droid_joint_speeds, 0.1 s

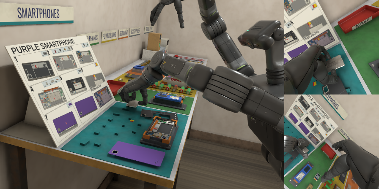R joints 160 23 -85 66 -82 105 -136, 529 -132 340, 0 0 -100, 100 0 0, 96, tips 15 -12 123, 21 106 124, 4 106 125, -13 107 122, -28 104 102. L joints 132 19 -102 87 85 -61 64, 633 -19 24, -3 -15 -99, -98 20 0, 22, tips 17 -21 107, 17 -72 108, 6 -44 65, -10 -41 58, -22 -41 52. Torso joints 95. Base. Camera 601 900 386, 0 -95 -32, -100 -3 9

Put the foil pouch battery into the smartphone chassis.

[0.01, 0.00, 0.00, -0.01, 0.00, 0.00, -0.01, 0.00, 0.000, 0.000, 0.000, 0.000, 0.000, 0.000, 0.000, 0.000, 0.000, 0.000, 0.000, 0.000, 0.000, 0.000, 0.000, 0.23, 0.55, -0.01, 0.63, 0.07, -0.08, 0.06, 0.93, 0.000, 0.000, 0.000, 0.000, 0.000, 0.000, 0.000, 0.000, 0.000, 0.000, 0.000, 0.000, 0.000, 0.000, 0.000, -0.002, 0.000, 0.000, 0.00]
